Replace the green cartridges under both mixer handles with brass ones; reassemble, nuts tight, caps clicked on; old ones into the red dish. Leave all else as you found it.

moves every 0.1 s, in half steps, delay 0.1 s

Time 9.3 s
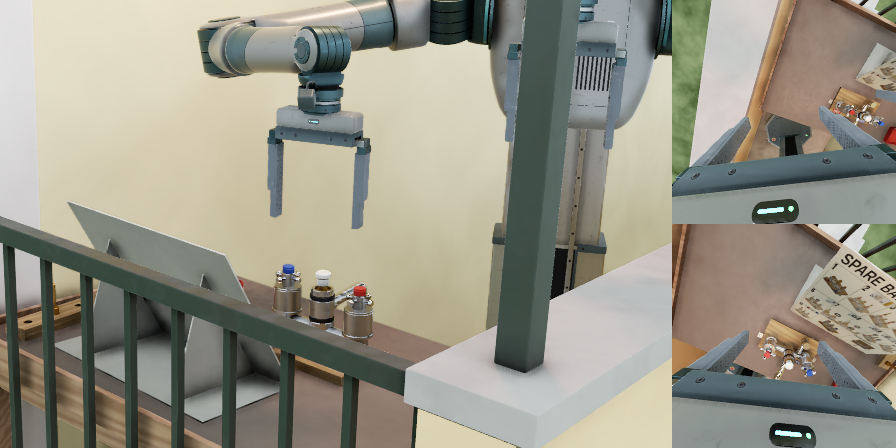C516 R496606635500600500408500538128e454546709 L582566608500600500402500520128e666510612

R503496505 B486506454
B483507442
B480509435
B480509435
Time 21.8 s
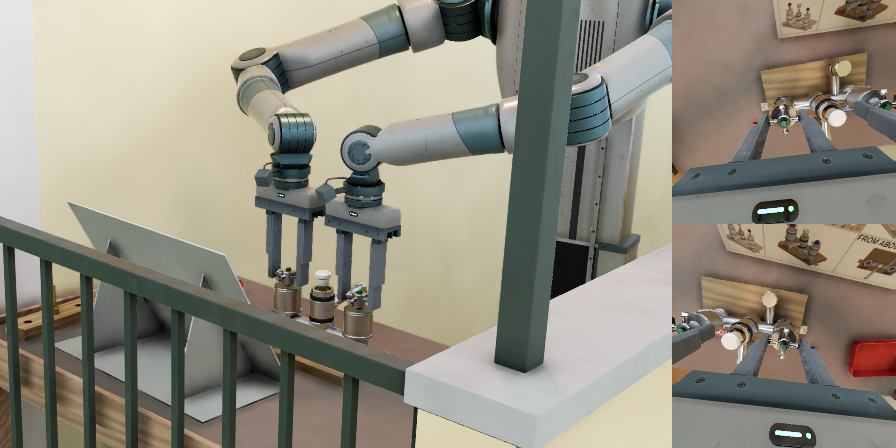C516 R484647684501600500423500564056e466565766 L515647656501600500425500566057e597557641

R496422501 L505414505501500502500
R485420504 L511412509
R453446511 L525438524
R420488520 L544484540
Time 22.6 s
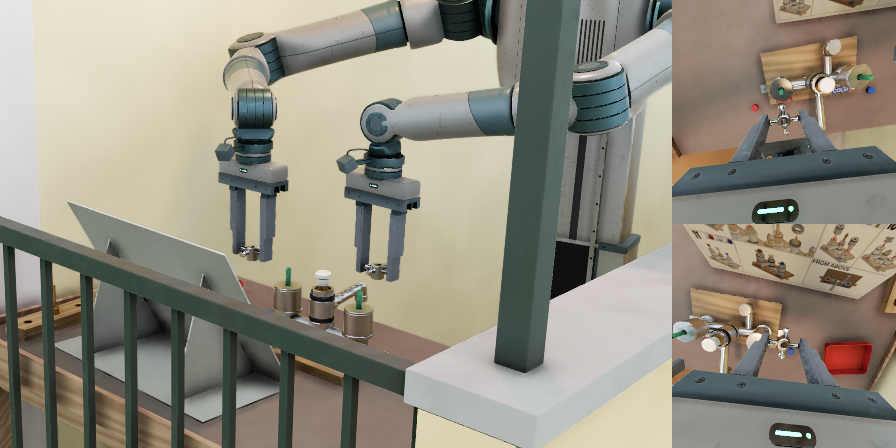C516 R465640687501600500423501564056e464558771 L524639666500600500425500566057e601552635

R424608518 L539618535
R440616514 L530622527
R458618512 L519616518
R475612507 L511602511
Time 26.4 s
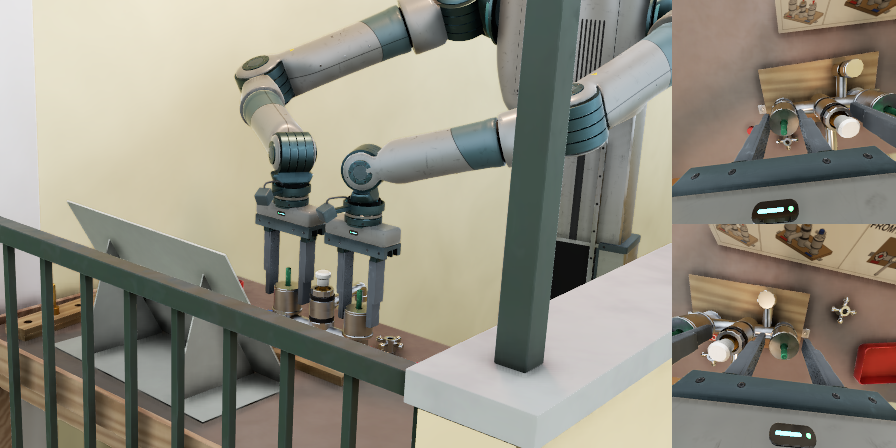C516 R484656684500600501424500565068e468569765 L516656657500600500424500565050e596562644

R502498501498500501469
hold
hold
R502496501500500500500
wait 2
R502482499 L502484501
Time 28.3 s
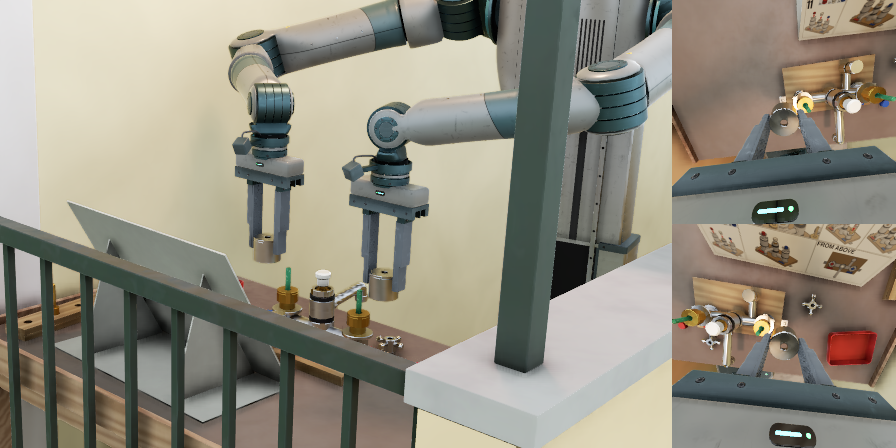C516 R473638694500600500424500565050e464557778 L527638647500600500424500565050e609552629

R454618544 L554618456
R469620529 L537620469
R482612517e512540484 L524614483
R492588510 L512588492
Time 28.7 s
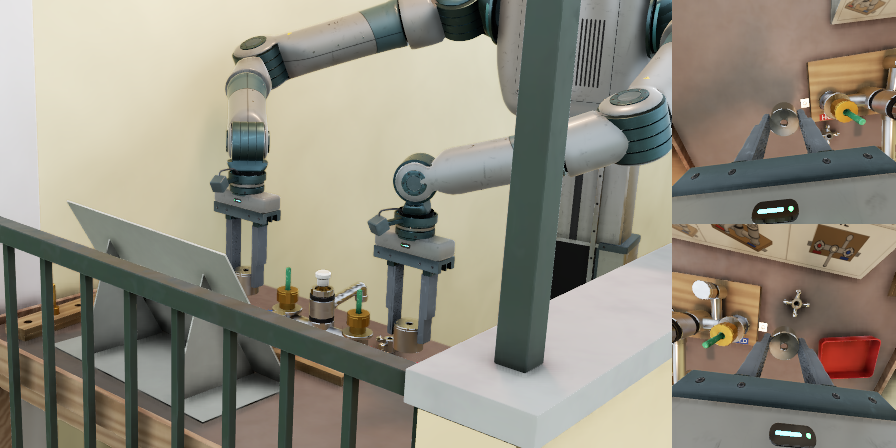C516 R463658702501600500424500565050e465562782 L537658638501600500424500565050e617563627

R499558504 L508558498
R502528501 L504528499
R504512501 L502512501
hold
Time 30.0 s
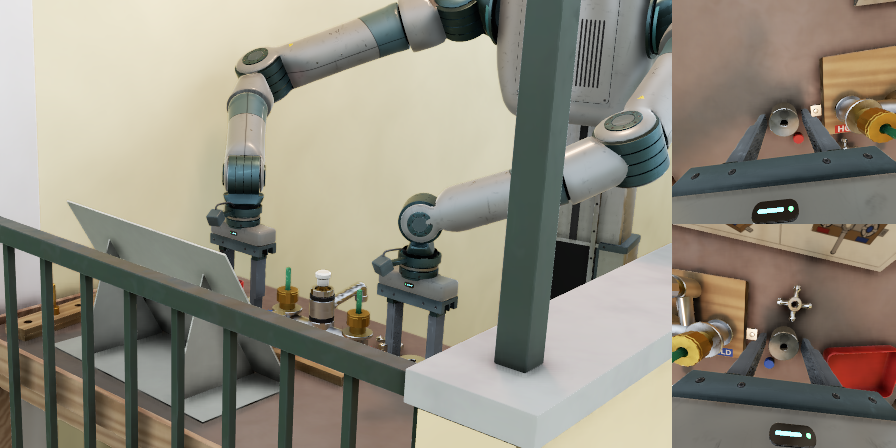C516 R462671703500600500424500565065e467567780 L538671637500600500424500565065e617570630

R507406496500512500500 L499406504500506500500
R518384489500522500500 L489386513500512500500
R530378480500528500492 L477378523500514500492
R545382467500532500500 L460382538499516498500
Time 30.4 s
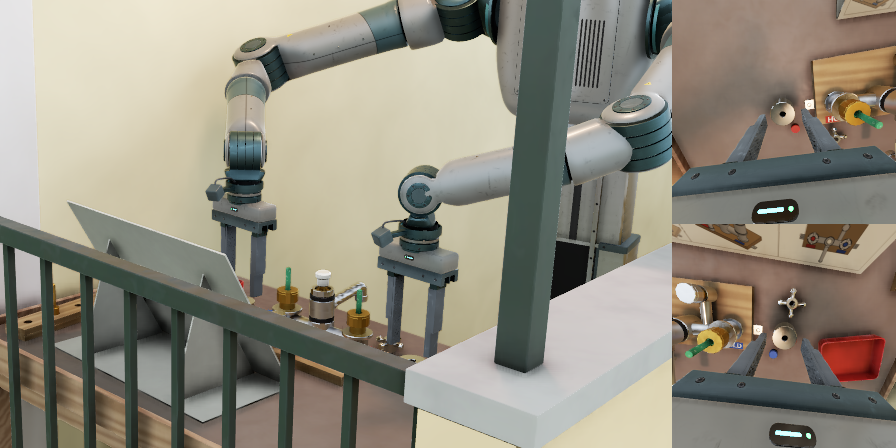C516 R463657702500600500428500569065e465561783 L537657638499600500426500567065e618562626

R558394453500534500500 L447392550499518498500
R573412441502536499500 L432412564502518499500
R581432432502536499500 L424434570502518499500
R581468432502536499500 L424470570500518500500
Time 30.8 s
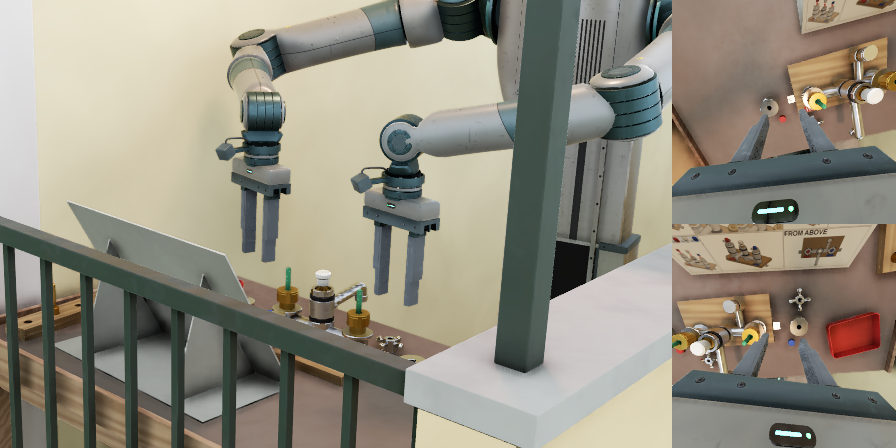C516 R471639695500600500443500582057e464557779 L528639645500600500433500574057e610552628

R573506441500534500500 L436508561500518500500
R550544462500534500500 L459544540500518500500
R526568483500534500500 L480568520501518502500
R509582495500536500500 L496582507499518502500
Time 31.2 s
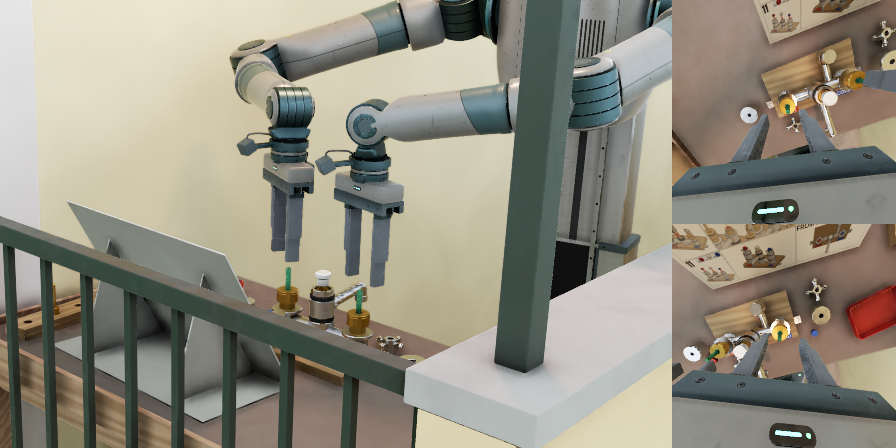C516 R483638684500600500462500592057e465562767 L517638656501600501442500581057e598551638

R506582498498536501500 L501582502499518502500
R502570501498534501500 L502570501498518501500
R504554501498532501500 L502552501500518500500
R502532501498522501500 L502532501
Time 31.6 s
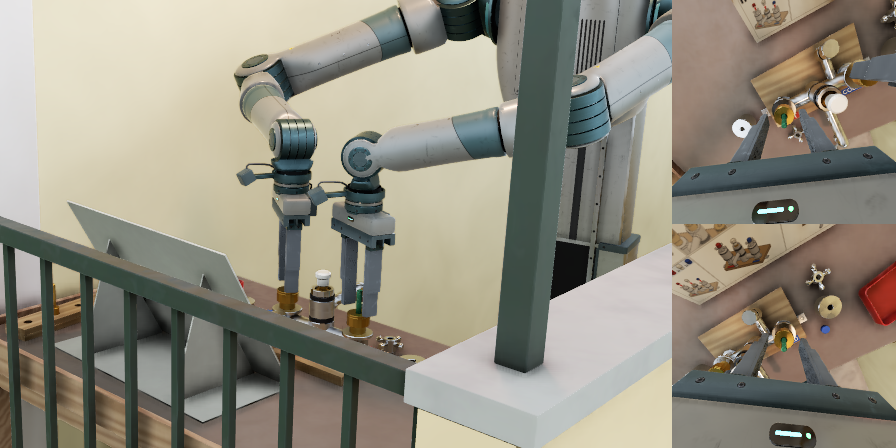C516 R484652684500600501482499598057e468569766 L516652657500600500451500587057e596559642

R502516501500512500500
L504504501
hold
hold
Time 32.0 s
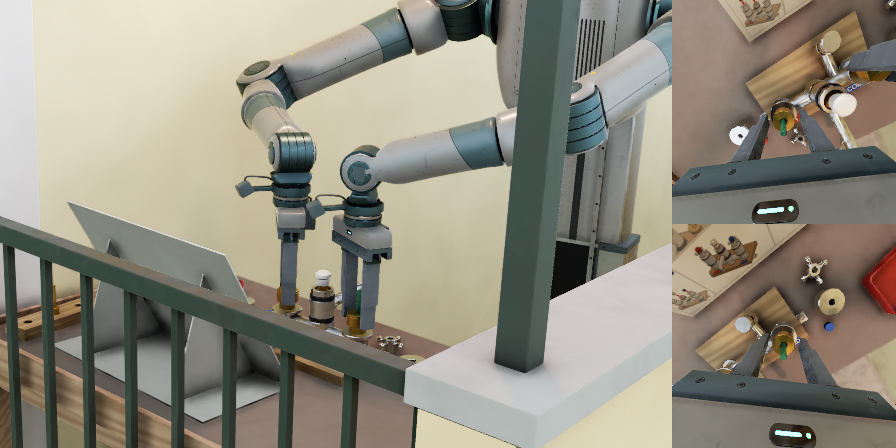C516 R484656684500600500492500600057e469572766 L516656657501600500455500589057e596562644

R502496501500500500469 L504498501501500502469
hold
hold
hold
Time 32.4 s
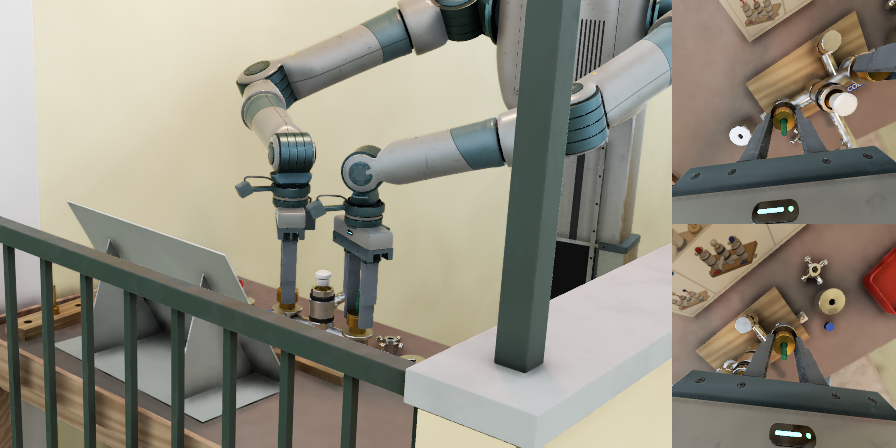C516 R484656684500600500492500600038e469572766 L516656657500600501455500589042e596562644

hold
hold
R502498501500454500500 L502498501500456500500
R502498501500408500500 L502498501500410500500
R502498501500372500500 L502498501500374500500
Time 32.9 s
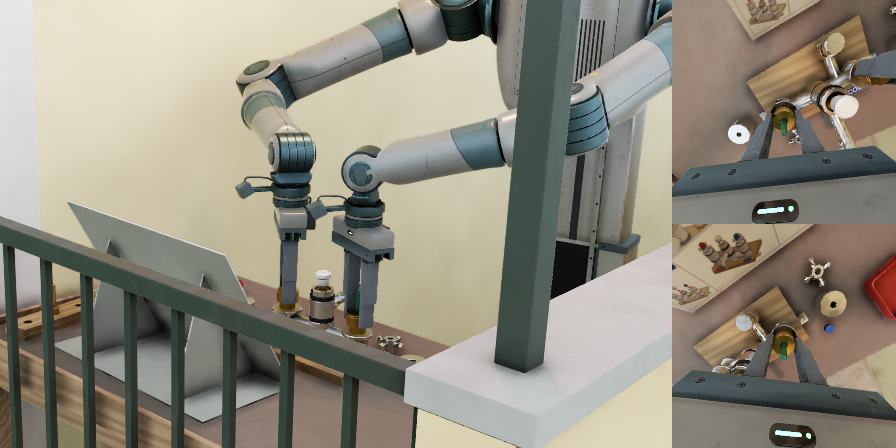C516 R484656684500600500487500599038e469572766 L516656657500600500451500587039e596562644

R502498501500362500500 L502498501500364500500
R502498501500360500500 L502498501500364500500
R502498501500366500500 L502498501500364500500
R502498501500402500500 L502498501500364500500
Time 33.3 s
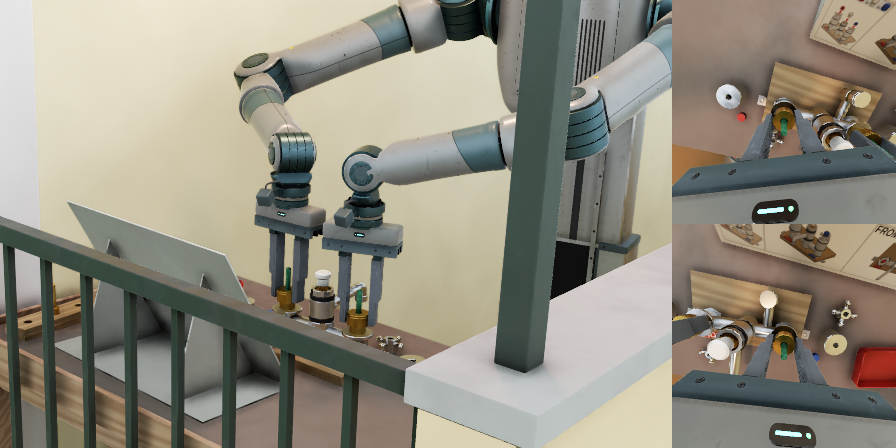C516 R484656684500600500415500553038e468568764 L516656657500600500402500520039e597564644

R502498501500444500510 L502498501500362500500e501520510
L502498501500362500500
R502498501500500500500 L502498501500362500500
R502496501500544500500 L502498501500362500500
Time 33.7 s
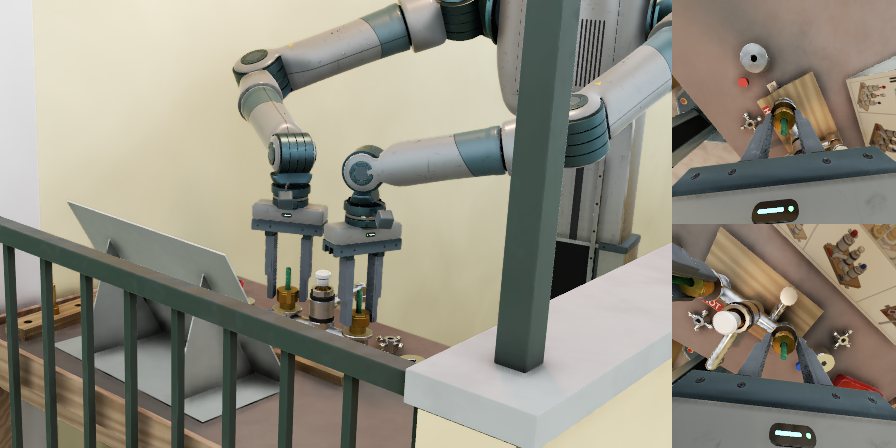C516 R484656684500600500402500522048e467566764 L516656657500600500413500451039e598566644

R504498501500590500500 L502498501500362500500
R504498499498624501500 L502498501500362500500
R504498499500636500500 L502498501500362500500
R502498499500640500500 L502498501500364500500
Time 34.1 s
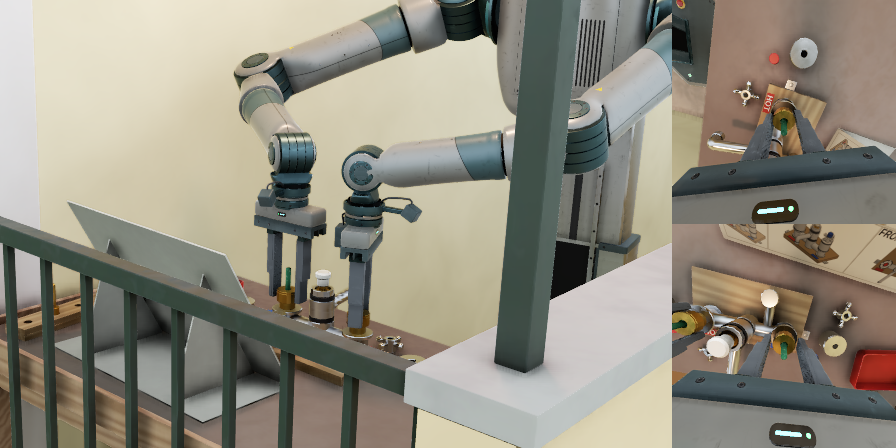C516 R484656684500600500426500567048e468568765 L516656657500600500486500401039e598569645

R502498501500642500500 L502498501500364500500e500526516
R502498501500642500500 L502498501500364500500
R503498503500640500500 L502498501500362500500
R502496501500640500500 L502498501500362500500
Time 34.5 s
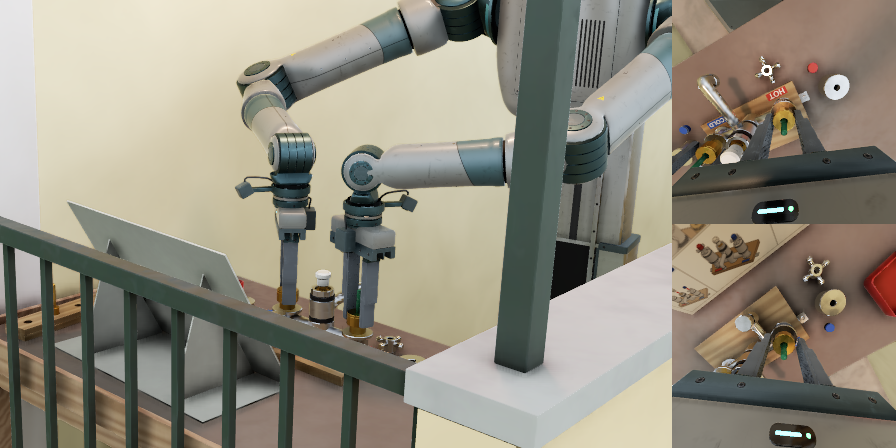C516 R484656684500600500500500600048e469572766 L516656657500600500562500421039e599573647

R502498501501640502500 L502498501500362500500
R502498499501642502500 L502498501500362500500
R502498499500642500500 L502498501500362500500
R502498501498642501500 L502498501500362500500
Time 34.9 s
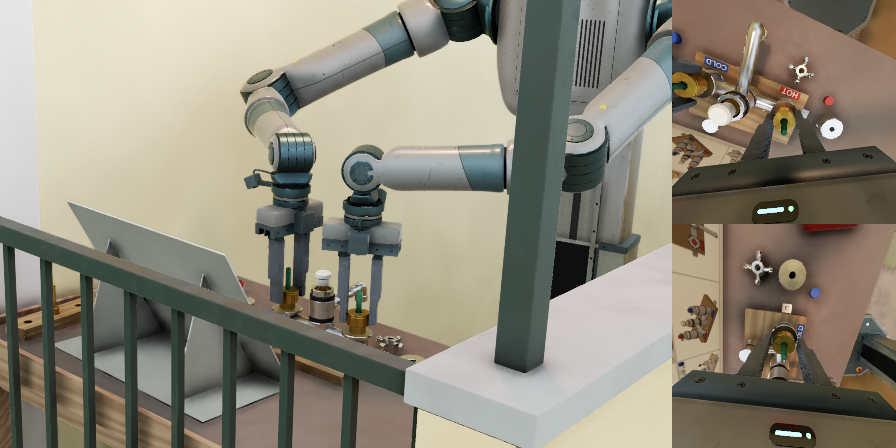C516 R484656684500600500566499575048e471576767 L516656657500600500598500481039e600577649

R502498501498640501500 L502498501500364500500
R504498501500640500500 L502498501500364500500
R502498499500640500500 L502498501500370500500e499528527
R502498501500640500500 L502498501500404500500
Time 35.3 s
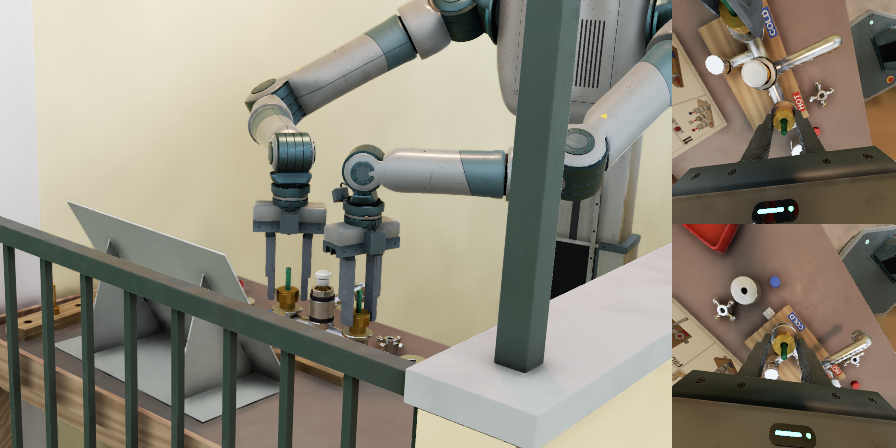C516 R484656684501600500600499491048e474581768 L516656657501600500576500566039e600581651

R502498501501642502500 L502498501500444500510
R502496501501642502500 L502498501500476500509
R504498499500642500500 L502498501500500500500
R502498501500640500500 L504498499500544500500
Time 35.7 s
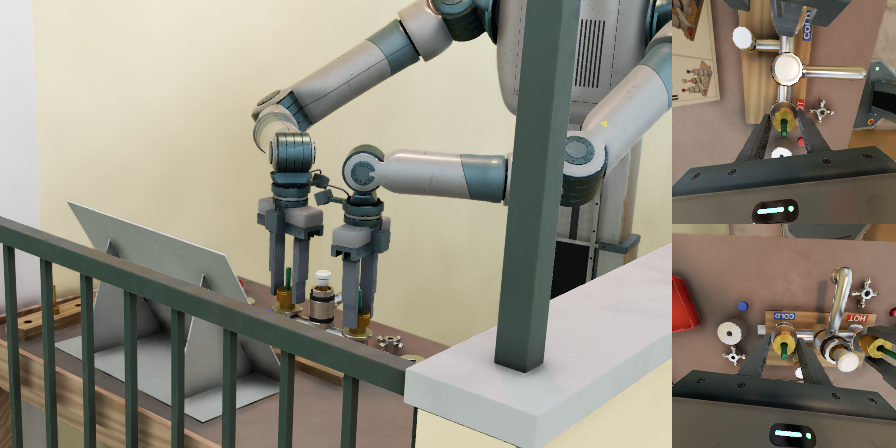C516 R484656684500600500560500420048e477587768 L516656657501600500549500587048e601584654

R502498501500640500500 L504498499500590500500
R502498501501640502500 L504498499500624500500
R502498501500640500500 L502498501501638502500
R502498501500640500500 L502496501501640502500
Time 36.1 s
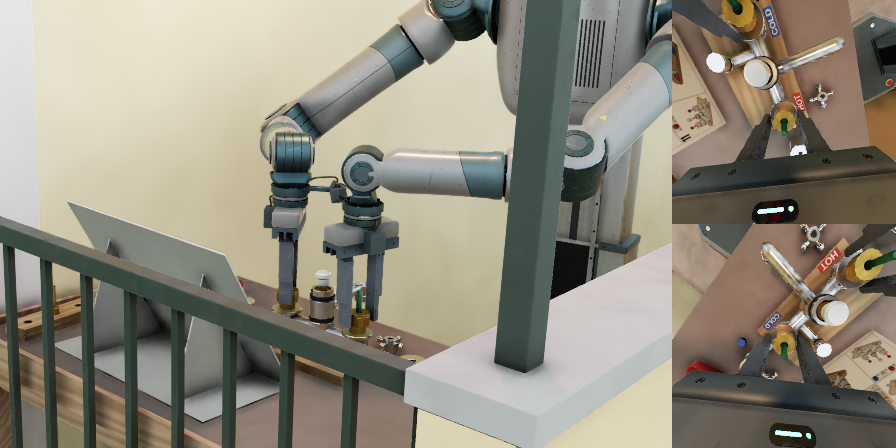C516 R484656684500600500481500402048e482593769 L516656657501600500586499552048e600581652

R502498501500634500500 L504498501500640500500
R504498501502600501500 L504496501500640500500
R502498501501558502478 L504498501500642500500
L502496501502642499500
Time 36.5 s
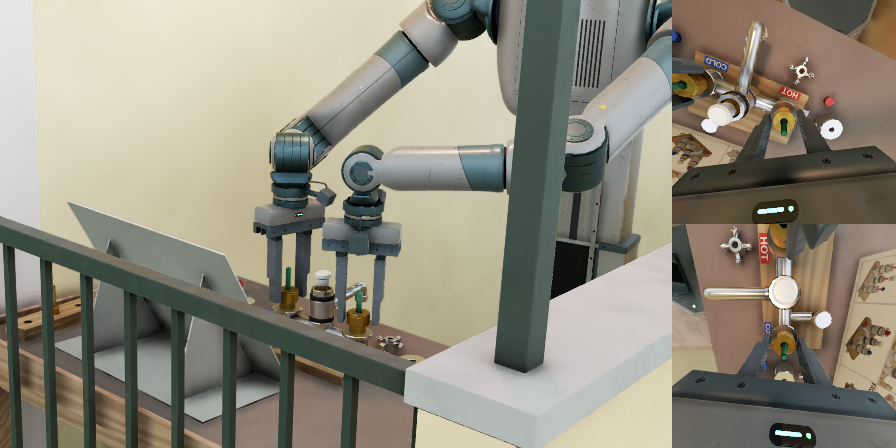C516 R485656684500600500422500438047e488601768 L516656657500600499596499472048e600577649

R502498501500498500500 L502498501500640500500
R502498501500454500500 L501496502500640500500
R502496501500410500500 L502498501500640500500
R502496501500376500500 L502496501502642499500
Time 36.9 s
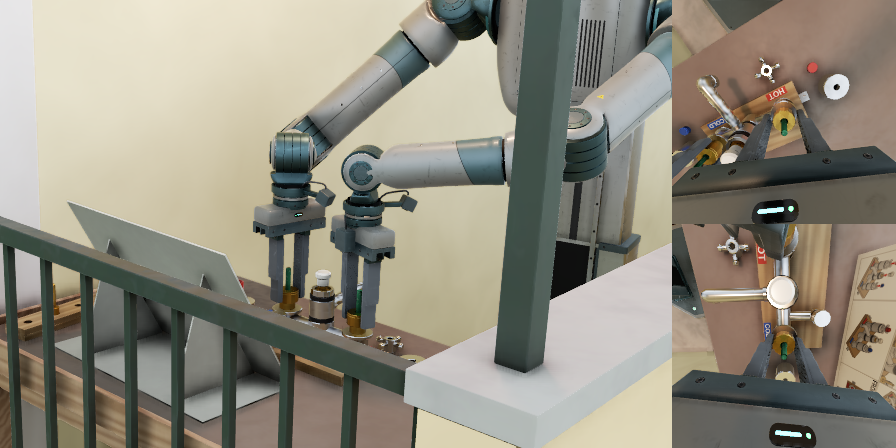C516 R484656684500600500427500432039e488601768 L516656657500600499543499410048e599572647

R502496501500364500500 L504498501502642499500
R502496501500360500500 L502498501500642500500
R502496501500358500500 L504498499500640500500
R502496501500358500500 L502496501500640500500
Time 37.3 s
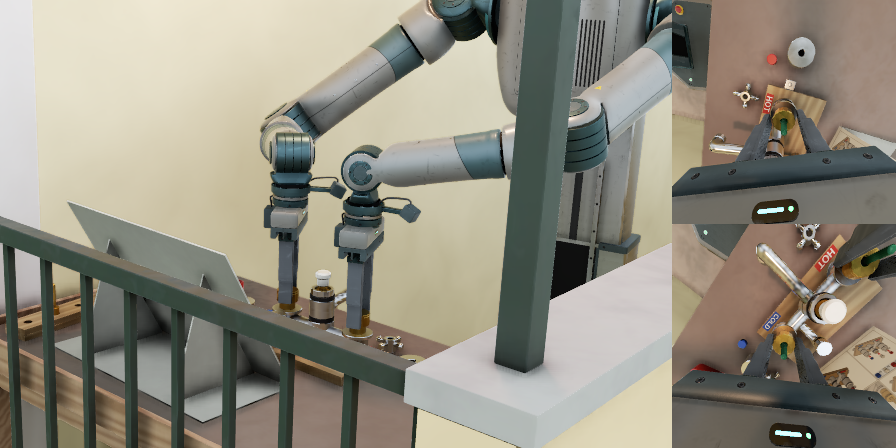C516 R484656684500600500497500400039e482593769 L516656657500600499462500408048e598568645

R502496501500358500500 L502496501502640499500
R502496501500360500500 L502496501502640499500e495492503
R502496501500360500500 L502498501500640500500
R502496501500360500500 L504498501500642500500
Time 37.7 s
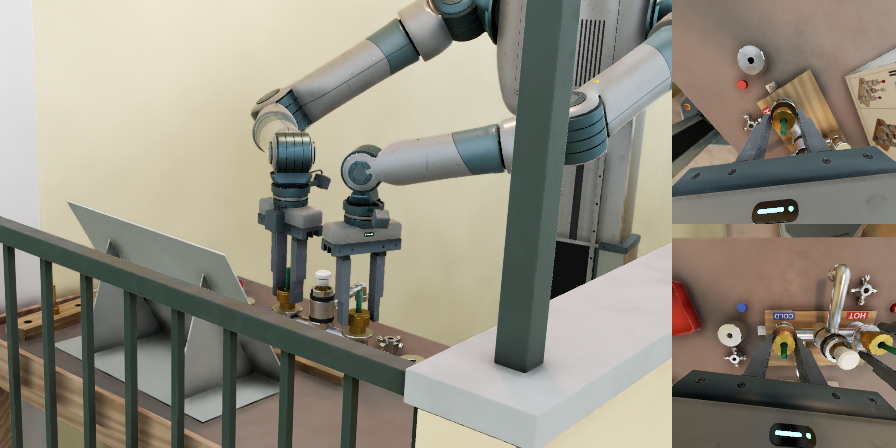C516 R484656684500600500573500431039e477586768 L515656657500600500406500466048e597565645

R502496501500358500500 L504498501500642500500
R502496501500358500500 L504498501500642500500
R502496501500358500500 L502496501500640500500
R502496501500360500500 L502498501500640500500
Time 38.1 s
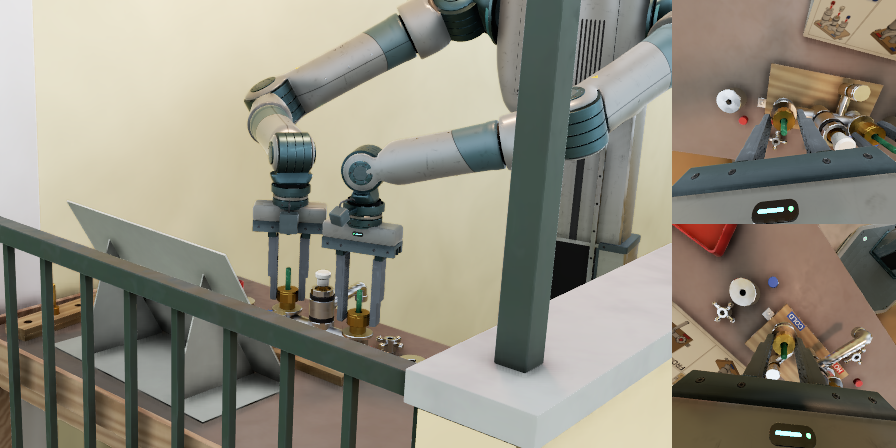C516 R484656684500600500600500497039e473580767 L516656657500600500407500537048e597563644

R502496501500360500500 L502496501500634500500
R502496501500360500500 L504498499500598500500
R502496501500358500500 L504498499500558500478
R502496501500358500500
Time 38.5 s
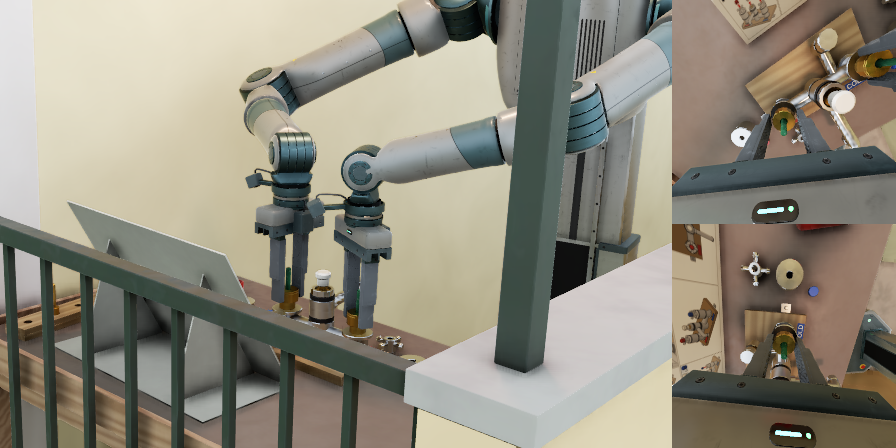C516 R484656684500600500569500572039e471575766 L516656657500600500459500591048e596561644

R502496501500358500500 L502498501500500500500
R502496501500360500500 L502498501500456500500
R502498501500360500500 L502498501500410500500
R502498501500360500500 L502498501500376500500
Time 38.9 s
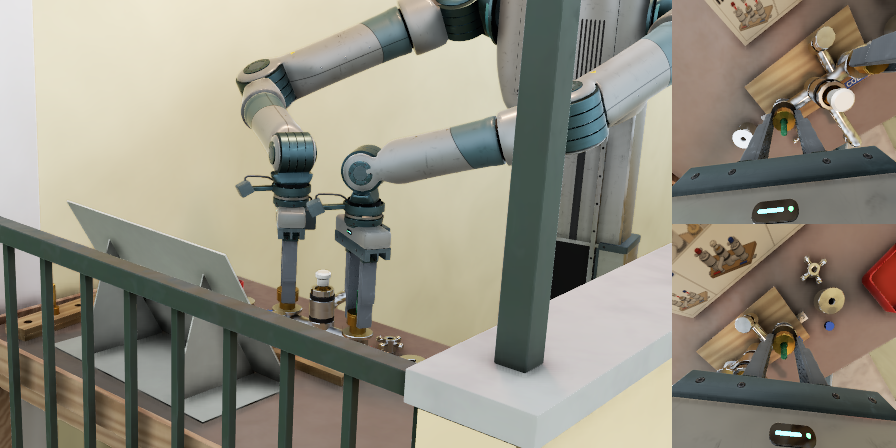C516 R484656684500600500493500600039e469571765 L516656657500600500462500593039e596561644

R502498501500358500500 L502498501500362500500
R502498501500358500500 L502498501500360500500
R502498501500366500500 L502498501500358500500
R502498501500402500500 L502498501500358500500e503522510
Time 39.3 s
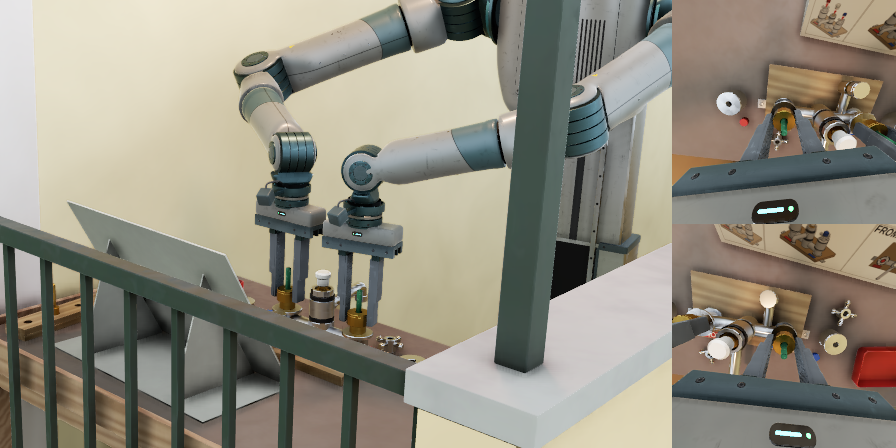C516 R484656684500600500416500553039e467567764 L516656657500600500405500532039e596563644

R502498501500442500500 L502498501500366500500
L502498501500406500500
L502498501500450500500
hold
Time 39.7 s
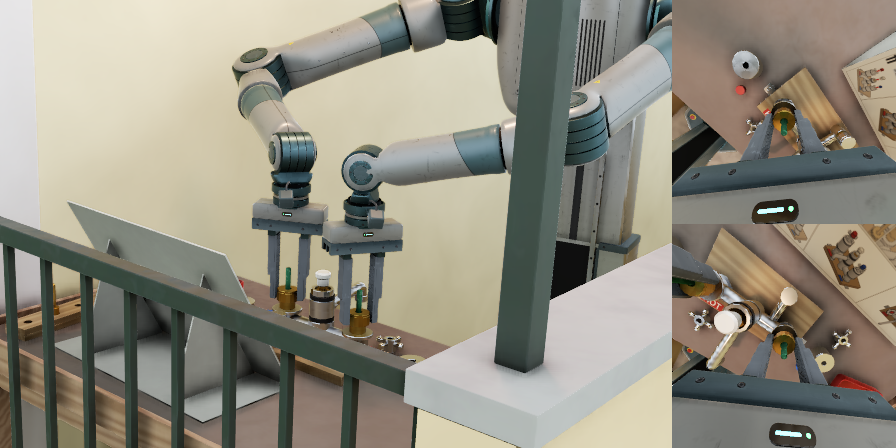C516 R484656684500600500402500521039e467565764 L516656657500600500407500463039e597566644

hold
hold
hold
R502498501500500500510 L502498501500454500500
R502498501500508500509 L502496501500408500500
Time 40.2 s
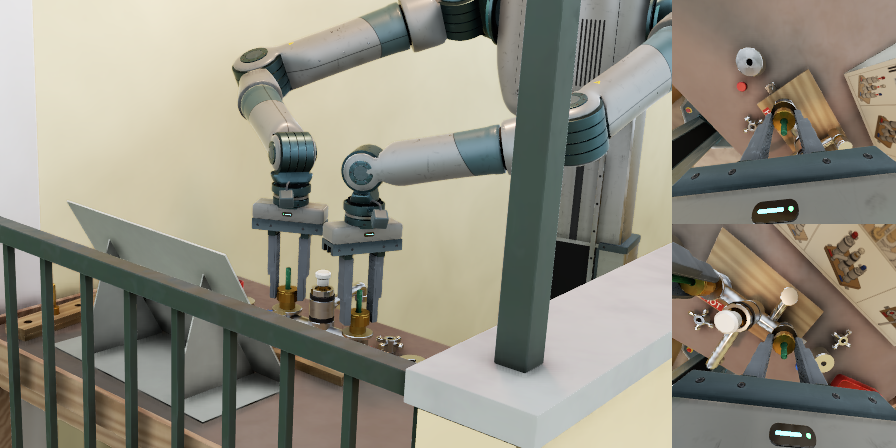C516 R484656684500600500402500521039e467565764 L516656657500600500409500460039e597566644

R502496501500546500500 L502496501500372500500
R502496499500590500500 L502496501500362500500
R504496499500624500500 L502496501500360500500
R502496499500636500500 L502496501500358500500
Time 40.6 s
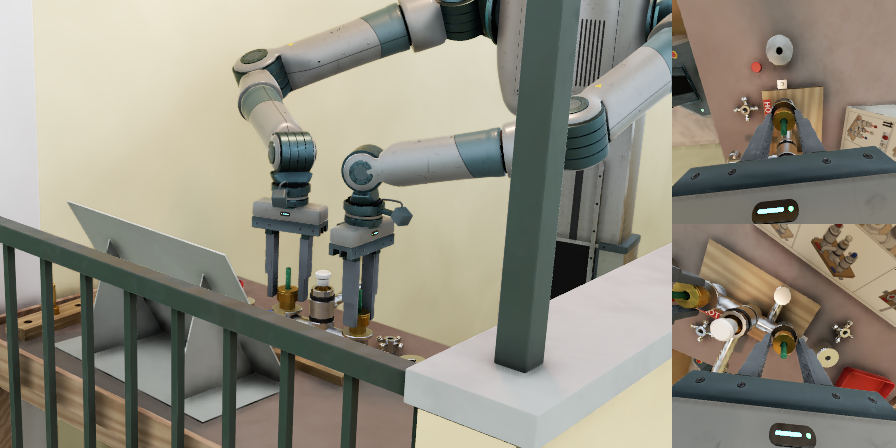C516 R484656684500600500409500542048e467566764 L516656657500600500449500414039e598568645

R502498501500640500500 L502496501500358500500
R502498501500640500500 L502496501500358500500
R502498501500642500500 L502496501500360500500e500526516
R502496501500642500500 L502496501500360500500
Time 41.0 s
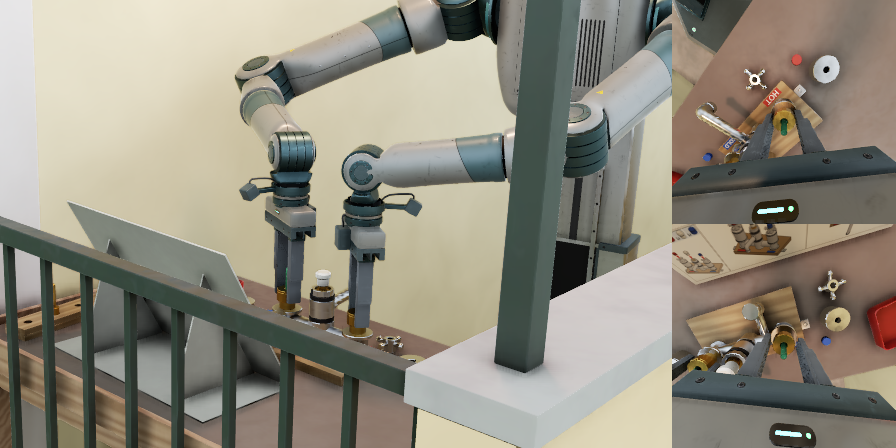C516 R484656684500600500468500595048e468570765 L516656657500600500530500405039e599571646

R502498501500642500500 L502496501500358500500
R502498501501640502500 L502496499500358500500
R504498501501640502500 L502496499500358500500
R504498501500640500500 L502496499500360500500
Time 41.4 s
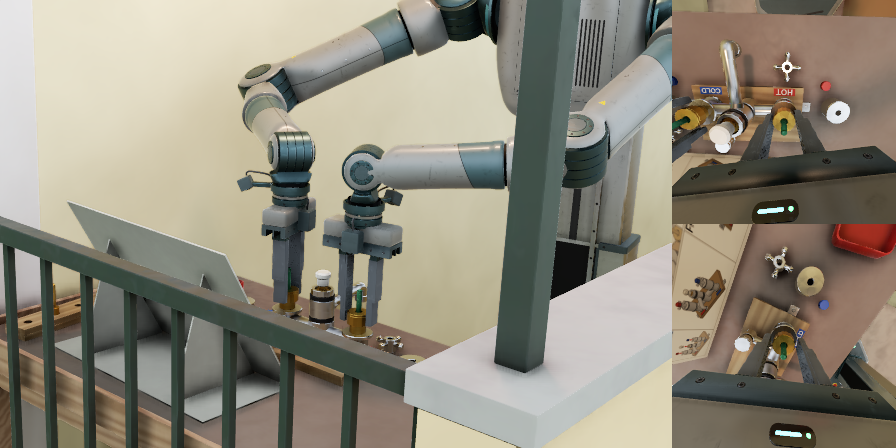C516 R484656684500600500549500587048e470574766 L516656657500600500591500458039e600575648

R502498499498642501500 L502496499500360500500
R502498501500642500500 L502496499500358500500
R502498501501642502500 L502496499500358500500
R502498501501640502500 L502496501500366500500
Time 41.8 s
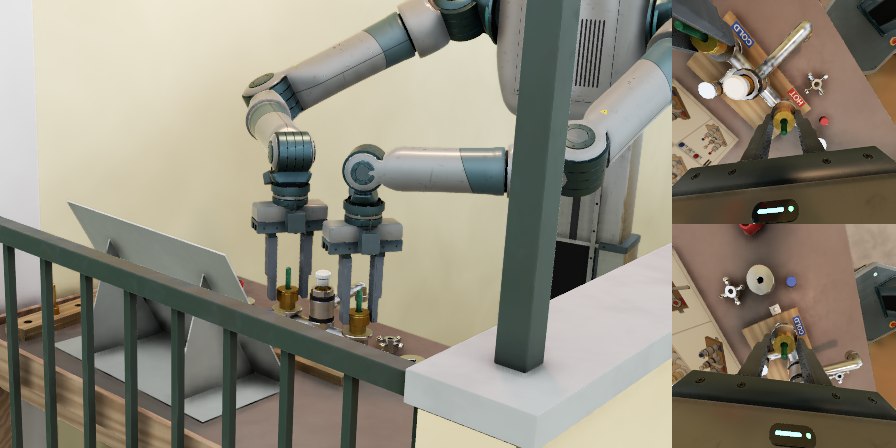C516 R484656684501600500598499522048e472579768 L516656657500600500592500539039e601579650

R502498499501640502500 L504496501500402500500
R502496499498640501500 L504496501500442500510
R502498501500640500500 L504496501500476500509
R504498501500640500500 L504498501500500500500
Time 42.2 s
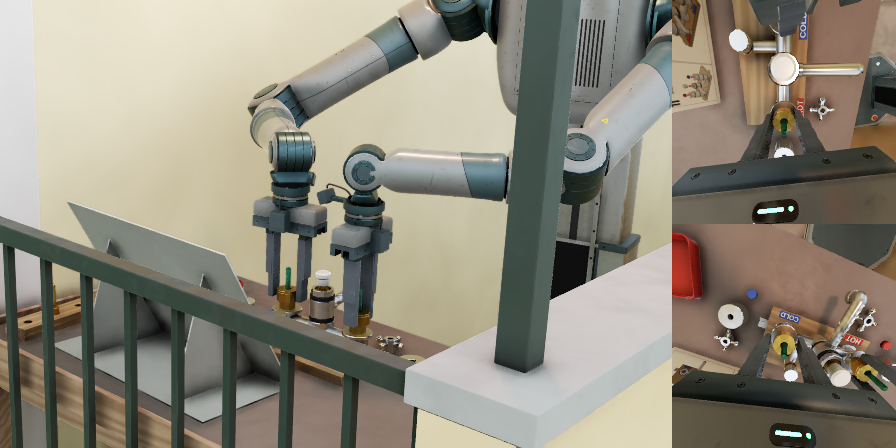C516 R484656684500600500587500451048e476584768 L516656657500600500554500584039e601583653

R504498501500642500500 L504500501500546500500
R502498501501642502500 L502500499500590500500
R502498501501642502500 L502498499500624500500
R502498501501640502500 L502496501500636500500
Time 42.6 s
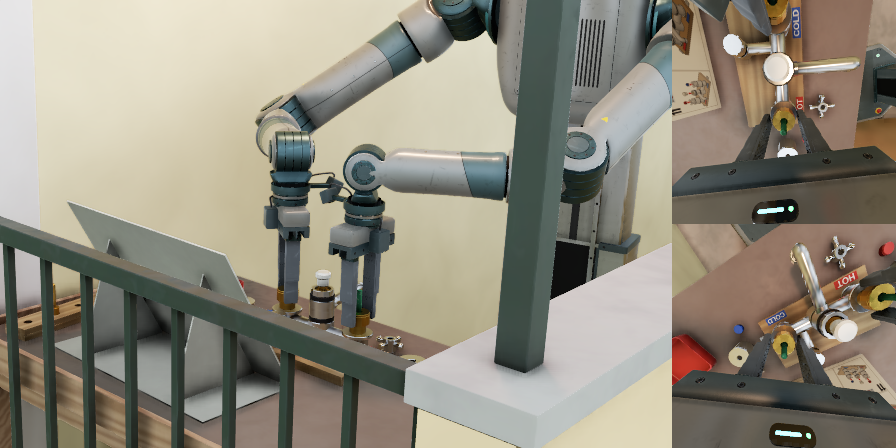C516 R485656684501600500512500401048e480590769 L516656657500600500567500574048e601582652

R502498501500640500500 L504496501500640500500
R502498501500634500500 L504496501500642500500e492478492
R502498501500598500500 L504498501500642500500
R502498501501556502478 L502498501500640500500
